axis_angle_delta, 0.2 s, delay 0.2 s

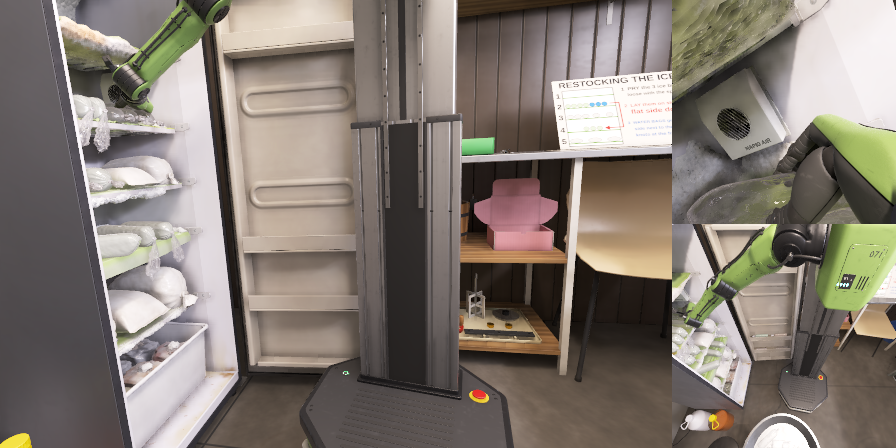R -28 -853 1045, -6 -91 -42, -99 0 15, 31, tips 9 9 125, 21 52 126, 5 57 126, -12 70 121. Base. Camera 818 150 882, -92 -35 -19, -35 94 -5

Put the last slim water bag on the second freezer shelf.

position: 0.1 0.0 0.1; rotation: -0.93 0.35 -0.12 0.3; gripper: 3.7; thumb: 0.1 -0.1 0.0; index: -0.1 0.7 0.1; middle: -0.1 0.6 -0.1; ring: -0.1 0.7 0.0
base: 0.0 0.0 0.0
